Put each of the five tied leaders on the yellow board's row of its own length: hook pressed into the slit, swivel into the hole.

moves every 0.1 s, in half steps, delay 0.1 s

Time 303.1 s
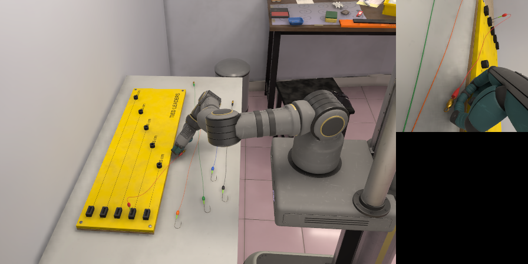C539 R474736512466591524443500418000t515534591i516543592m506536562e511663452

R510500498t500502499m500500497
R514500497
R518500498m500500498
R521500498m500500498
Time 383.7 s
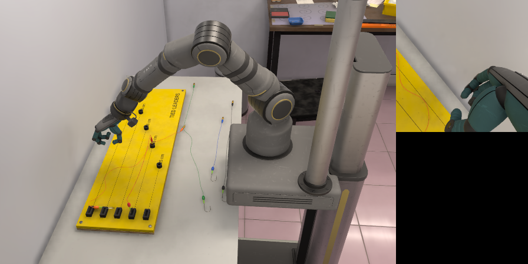C539 R422704484500600497401499489012t514522590i514556591m505536562e504610464

R484522424503416506500t500502499i500497499m500500499
R484522424503416506500t500500501i500501501m500500501
R486524422503416506500
R484524424504414504500
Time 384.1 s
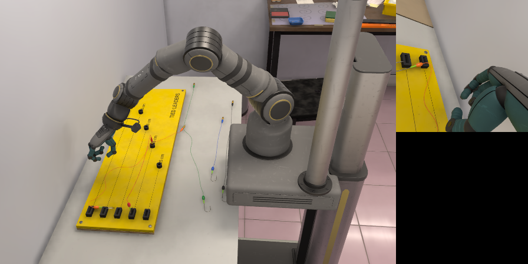C539 R419708471497600499417497444009t514524590i515554591m505536562e498614466

R486524422504414504500
R484524424504416504500
R487530427503418506500
R487538432503418506500
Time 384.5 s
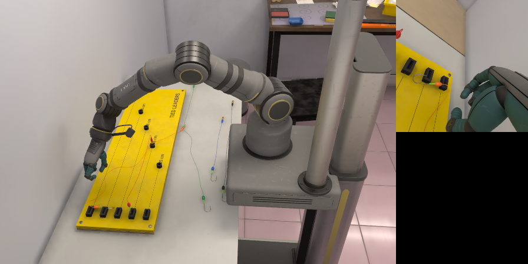C539 R416712458495600500455498411010t514524591i515555592m505536562e491623465

R492548439503422506500
R493552449501430504500
R496546460501444504500
R498534473500460503500
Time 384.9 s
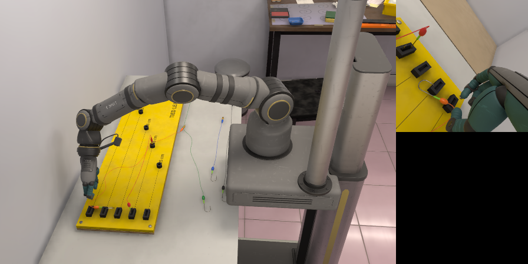C539 R414719447493600499500499400010t514524591i515555592m505536562e484638464

R498520484501478501500
hold
R501502499
hold
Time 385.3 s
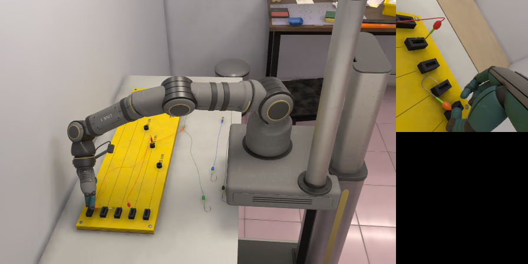C539 R414724443492600499518500402010t514524591i515555592m505536562e482646465

hold
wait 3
R499498501
hold
hold
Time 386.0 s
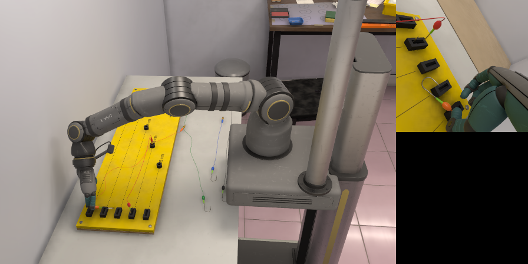C539 R414724443492600499517500402010t514524591i515555592m505536562e482646464

hold
R503508500499498504500
R504520499
R504530499497498506500
R504534499499498504500
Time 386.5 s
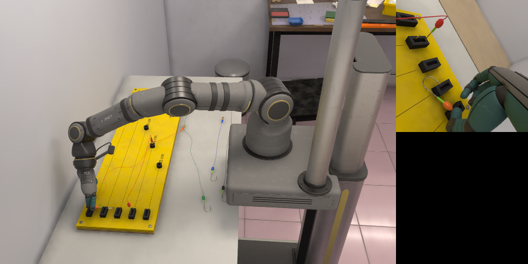C539 R414725443490600498518500402010t514524591i515555592m505536562e482646464

R503528500
R501520501
hold
hold
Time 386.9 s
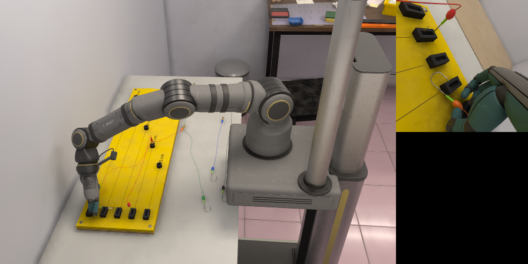C539 R415730443489599498519500402010t514524591i515555592m505536562e481648464

hold
hold
R501500501t500505500i500495500
hold
Ri501495500
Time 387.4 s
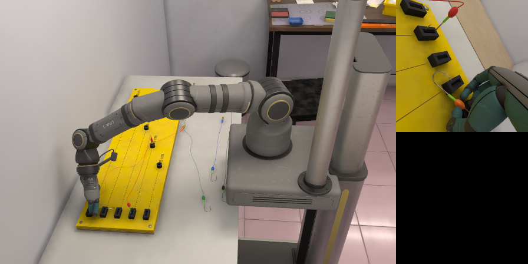C539 R415731443489599498519500402007t514526591i515553592m505536562e481649464

Ri501494500
R500496500i501495500
R500494500t500499500
R501488501t501499498i500498498m500500499
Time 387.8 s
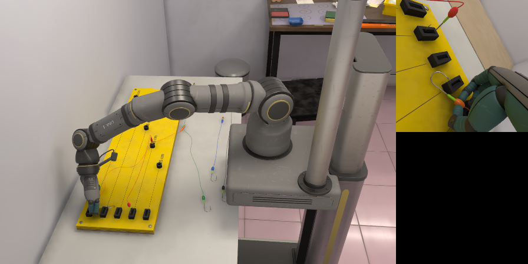C539 R415731443489599498519500402002t514528591i516548593m505536562e481649464

R501482501t501503497i500497497m500500498
R501476501t501505497i501496497m500500497
R501474501m500500497
R501478501t501506498i501495498m500500497
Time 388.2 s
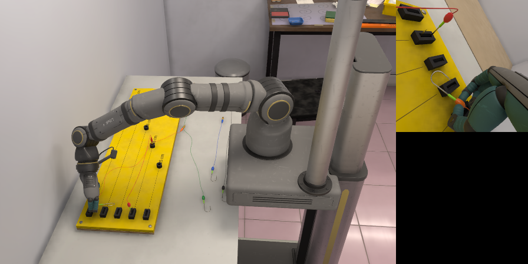C539 R415728443489599498519500402001t515528589i516546591m505537560e482647464

Rm500500497
Ri500494498
Ri501494497m500500497
hold
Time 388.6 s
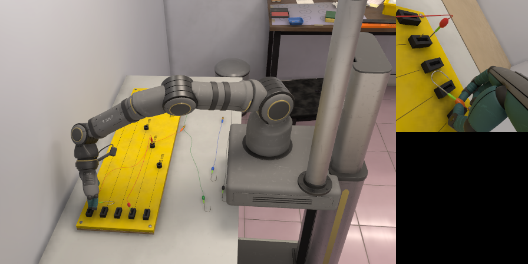C539 R415726443489599498519500402000t515529589i516546592m505537557e482645464

hold
R500500506500514500500m500500498
R502500510499528499500
R503498517497550497500
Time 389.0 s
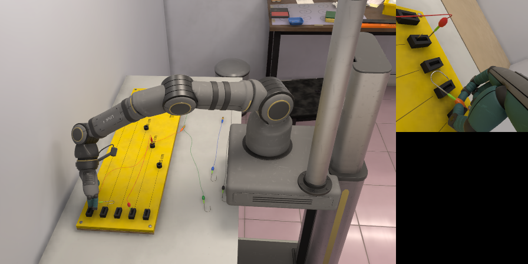C539 R415726443489599498515500401000t515529589i516546592m505537554e482644464

R505498521497564497500t500505499m500501499
R506498525496574496500
R506498525496578496500
R506498528497580494500
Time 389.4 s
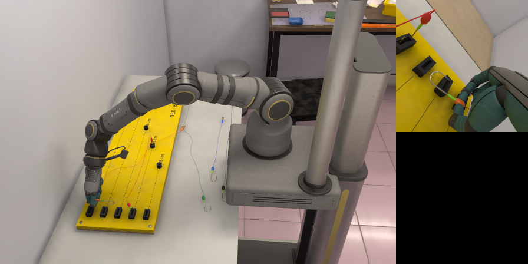C539 R415726446490600500478498402000t514529590i516546592m505538553e485636463

R506498528497580494500
R506500528497580494500
R506502528496580496500
R509506528496580496500
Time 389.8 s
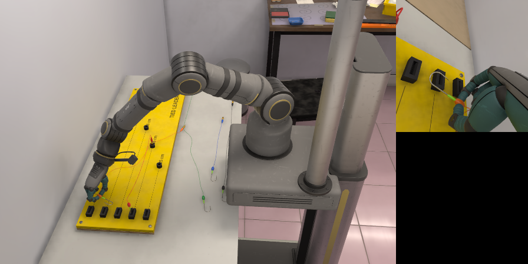C539 R416726451494600501436497423000t514529590i516546592m505538553e490627461

R510508529496580496500
R513510529497580494500
R513512529497580494500
R513512529497580494500
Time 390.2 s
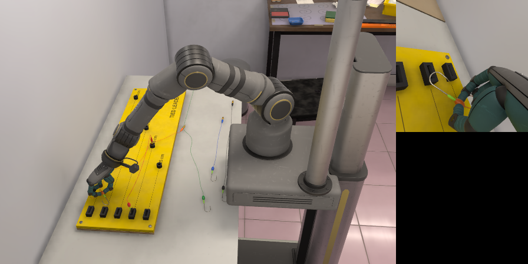C539 R418727455497600501408497461000t514529590i516546592m505538553e493622460

R513514527499576496500
R509514522497562497500
R507516515499546499500
R502516510
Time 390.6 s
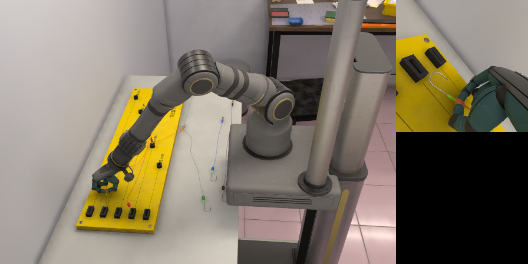C539 R420730460500600500400500502000t514529590i516546592m505538553e496622454

R500514506500512500500t501504499i500495497
Rt500501500i500498499
Rt500499500i500501500
Rt500499500
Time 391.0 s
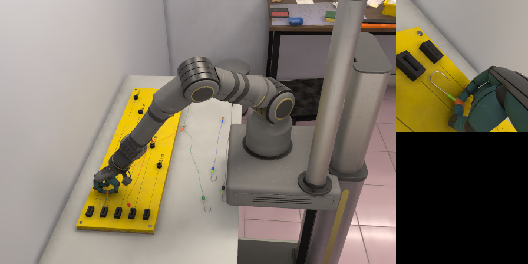C539 R420732460500600499401500510001t514529590i516547592m505538553e496625450

Rt500498500i500502500
Rt500498500i500502500
Rt500494500i500507499m500500501
Rt500496500i499506500m500499505
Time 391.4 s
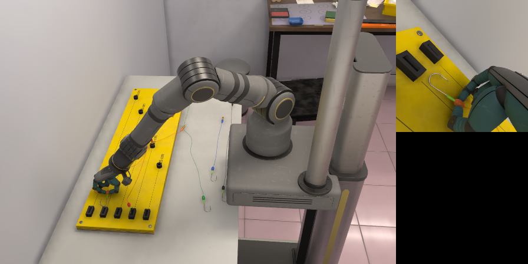C539 R420732460500600499401500510005t514526590i516549592m505538553e496625450

Rt500499500m500500505
Rm500500505
Rm500500505
R501492501
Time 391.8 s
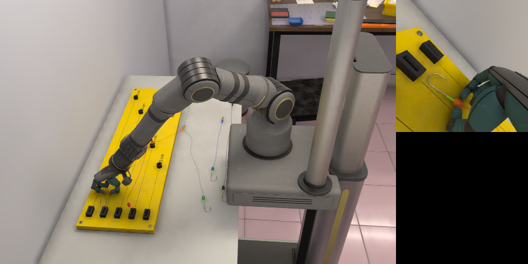C539 R420732460500600499401500510009t514524590i515554592m505537559e496625450

R501484501497500500500
R503478506484500502500m500500501
R503476511466500503500i500499499m500500501e491472564
R506480520445500505500t501501500e482476594
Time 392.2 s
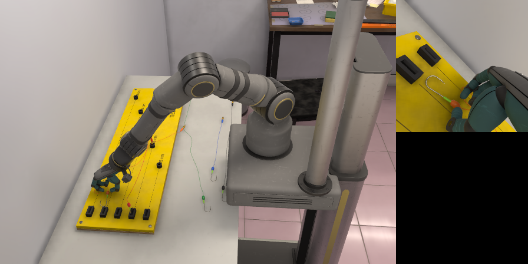C539 R421730460499600495401500510009t514524590i515555592m505537562e496623452

R509488522429500507500e474490608
R510492524421500507500e470510610
R512494522418498507500
R512496520428498506500
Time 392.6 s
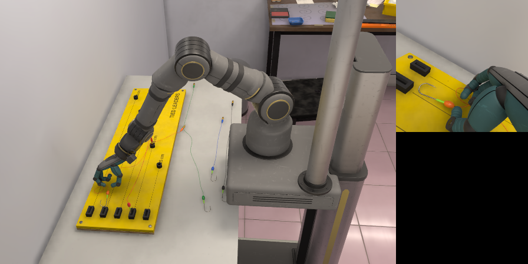C539 R422727463495590457401500511008t515525590i515554591m505537562e492621468

R509498517442500505500
R506500511463500504500
R503500506
hold
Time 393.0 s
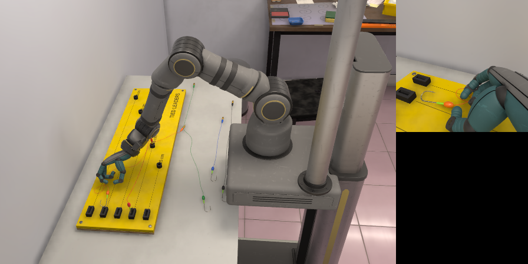C539 R423727464493573432401500510008t515525590i515554591m505537562e488626480

hold
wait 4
R500502500
hold
hold
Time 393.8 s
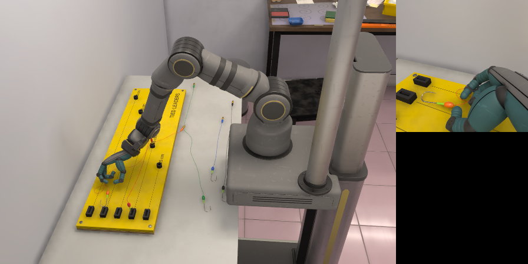C539 R423727464493572431401500510008t515525590i515554591m505537562e488627481

hold
R490506490500488500500
R483512481500478500500
R478522474500474500500
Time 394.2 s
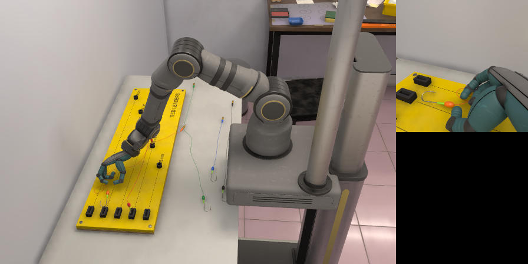C539 R423727464494572431400500508008t515525590i515554591m505537562e488628481

R483526475500476500500
R491524480
R497518489
hold
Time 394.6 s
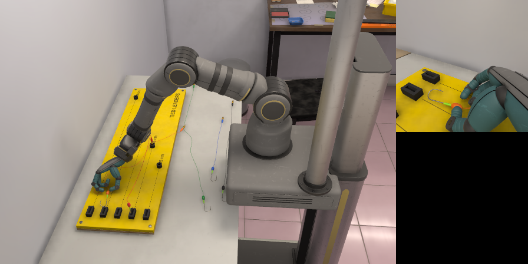C539 R420731459504572431400500495008t515525590i515554591m505537562e484634480

R500504500
hold
Rt499500500
Ri499500501
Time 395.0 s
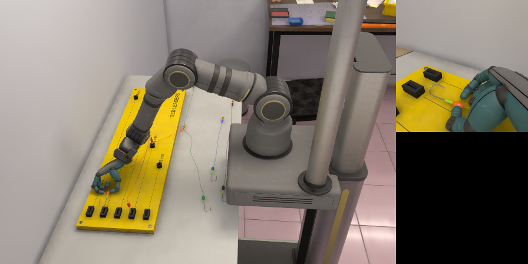C539 R420732459504572431400500494008t515525590i515554591m505537562e484635480

hold
hold
hold
Rt500504500i501495500
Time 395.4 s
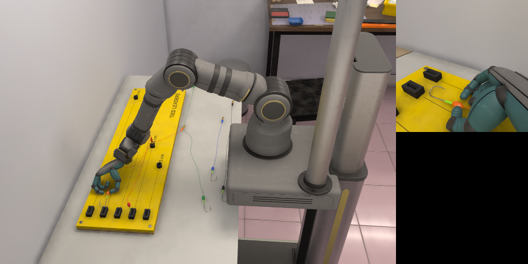C539 R420732459504572431400500494008t515525590i515553592m505537562e484635480

hold
Ri501495500
Ri500495500
Rt499502500i500495500
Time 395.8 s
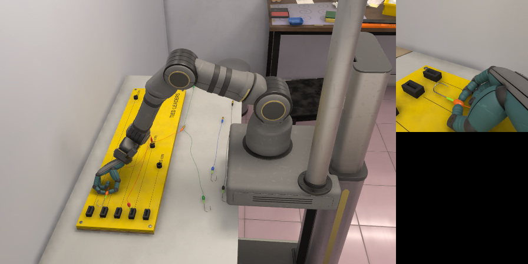C539 R420732459504572431400500494002t515528590i516549592m505537562e484635480

Rt500499499i500499499
Rt500504498i501495497m500500499
Rt501508496i502492495m500500497
Ri501493497
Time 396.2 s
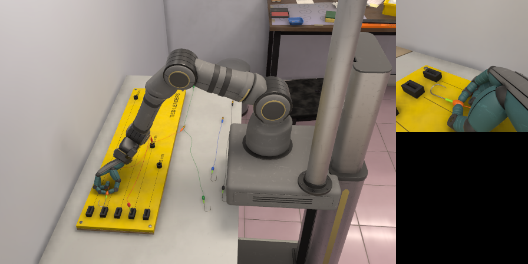C539 R420732459504572431400500494000t515529590i516546591m505537562e484635480

R500496500t500504498i501496498m500500497
R500490500t500504499i500497499m500500497
R500482500
R500472500m500500497
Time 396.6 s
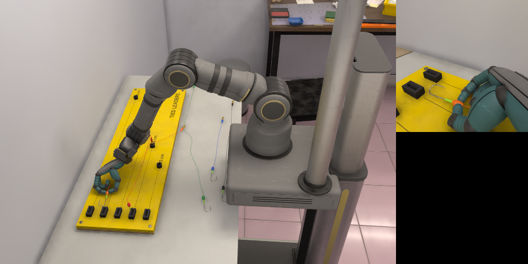C539 R420732459504572431400500494000t515529590i516546591m505537558e484635480

R500464500i501496498
R500462500501498504500m500500498
R501470499506494511500
R501474496513490524500
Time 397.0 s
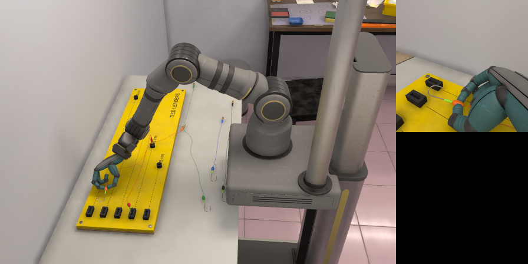C539 R420726459503572431400499494000t515529590i516546592m505537555e486631480

R501472490522484538500
R503468486528480552500
R504466484532476559500e514476480
R504464484534476563500e514478477
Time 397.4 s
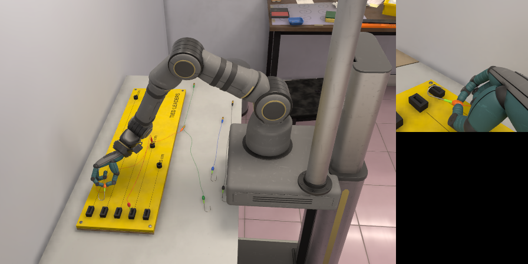C539 R420721457492580441404478483000t515529590i517546592m505537555e488626479

R504464484535474564500
R504464484537474563500
R503466486537474563500
R504468482541472559500
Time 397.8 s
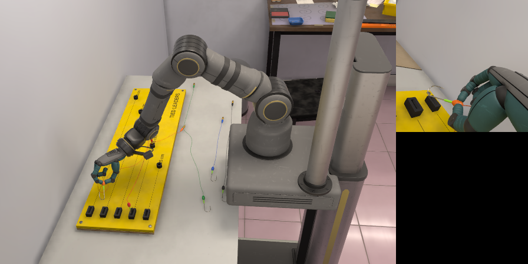C539 R420715455469584455422451462000t515529590i517546592m505537555e490623475

R502472480543472553500
R504476476552470544500
R504482473557470538500
R505484469563470533500
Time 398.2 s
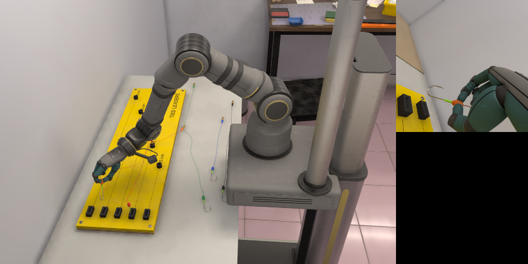C539 R420711451450581471447444436000t515529590i517546592m505537555e492620471

R505486469566470530500
R504486467564472528500
R505486469564472528500
R504490470564472528500e534478455
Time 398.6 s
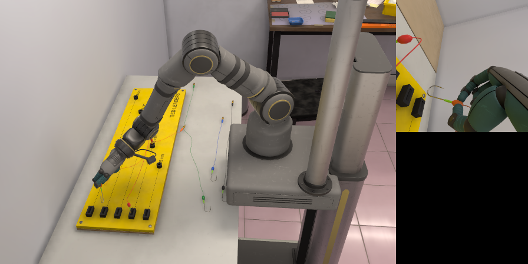C539 R420709447438578492469466411000t515529590i517546592m505537555e497616465

R505494472563472527500
R504504476553476523500
R502518483540484516500
R501526490524490509500
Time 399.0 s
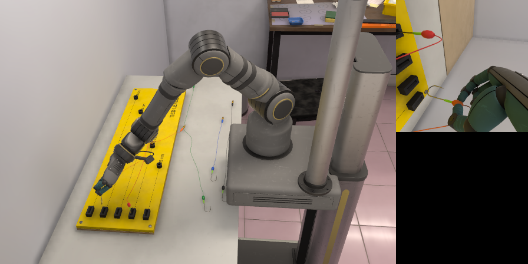C539 R420708442427568507487496401000t515529590i517546592m505537555e502613458

R501528496
R500522500
R500512500501500501500
hold
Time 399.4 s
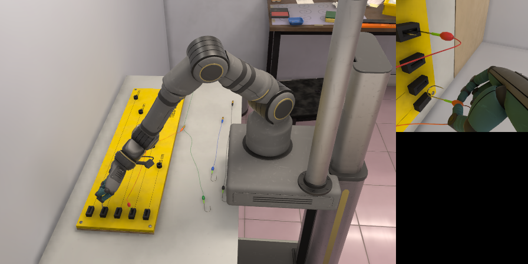C539 R420712441425565510490503401000t515529590i517546592m505537555e501615455

hold
hold
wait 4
R499502501497508500500
R499504501496518499500
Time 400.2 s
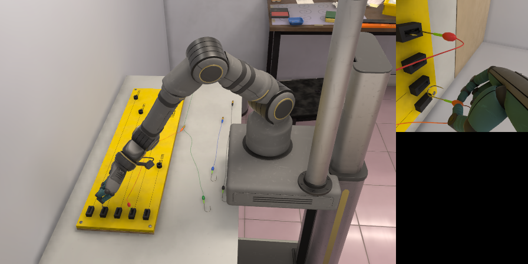C539 R420713441425565510489503401000t515529590i517546592m505537555e501615455

R499506501494526497500
R500506503493530496500
R500504503493530496500
R499506501496526496500
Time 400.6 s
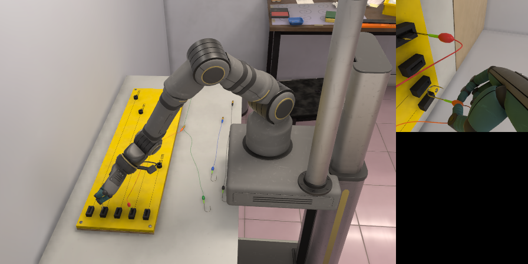C539 R420714442428567519475500403000t515529590i517546592m505537555e502615453

R499506501497518497500
R499510501
R499510501
R499512501
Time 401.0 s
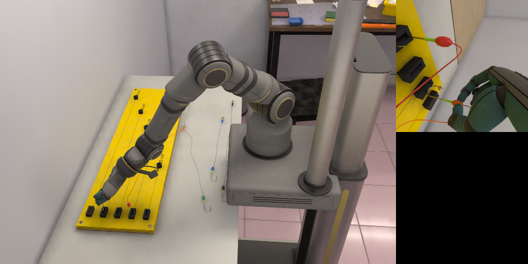C539 R420715442431568525466499406000t515529590i517546592m505537555e503616451

R500512503
R500512503
hold
hold
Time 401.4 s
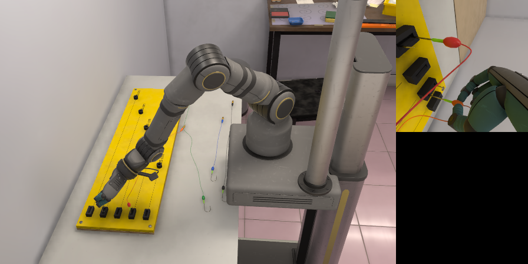C539 R420717442431568525465499406000t515529590i517546592m505537555e502617450

hold
Rm500500499
Rt500502499i500498499
R500502500t500499500i500501500m500500501
Rm500500501
Rt500498500i500502500
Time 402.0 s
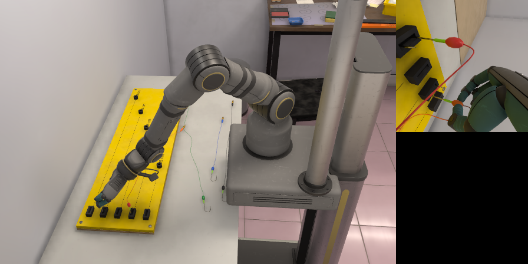C539 R420718442431568525465499406001t515528590i516547592m505537555e501618450

Rt500498500i500502500
Rt500496500i500504500
Ri499506500m500500503
Rt500499500m500500505
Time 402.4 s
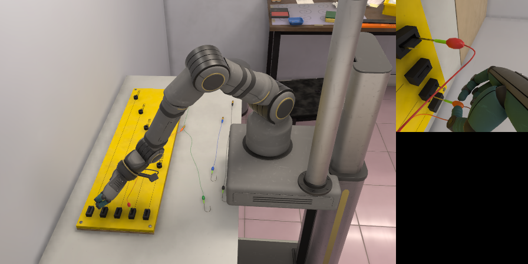C539 R420718442431568525466499406006t515525590i516550592m505537555e501618450

Ri499503500m500500505
Ri499501500m500500504
hold
R500498503
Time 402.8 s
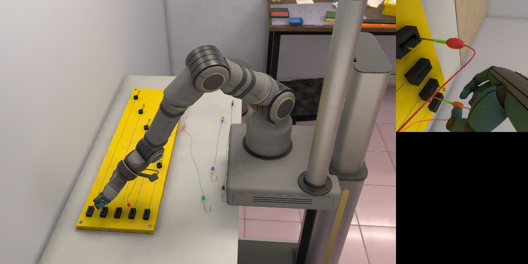C539 R420718442431568525465499406008t515525590i515554592m505537561e501618450

R500498503496502493500m500500501
R499496501491506480500
R499496501485510466500
R496494501478514454500
